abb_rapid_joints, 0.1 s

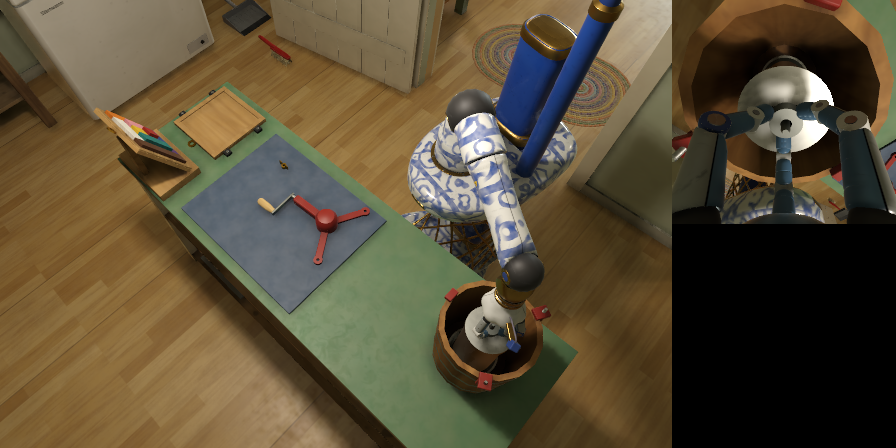R joints -33 37 37 82 -25 62 137, 357 462 249, 6 9 -99, 46 -89 -6, 29, tips 0 -21 145, 20 11 145, -20 11 145. Torso joints 577. Base. Camera 794 578 1333, -23 -43 -87, -84 54 -4
MoveAbsJ [-33.2,37.4,37.2,82.0,-25.1,62.3,136.9], vmax, fine, tool0;
g_MoveTo 28.6;
Set_thumb [0.0,-20.8,145.2];
Set_index [20.4,11.1,145.1];
Set_middle [-20.1,11.1,145.1];
Set_torso [577.2];
Set_base [0.0,0.0,0.0];

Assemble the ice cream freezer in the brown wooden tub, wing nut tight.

MoveAbsJ [-33.3,37.8,36.7,83.2,-25.4,60.7,137.3], vmax, fine, tool0;
g_MoveTo 14.0;
Set_thumb [0.0,-9.8,140.2];
Set_index [5.1,1.7,137.2];
Set_middle [-4.2,3.1,137.5];
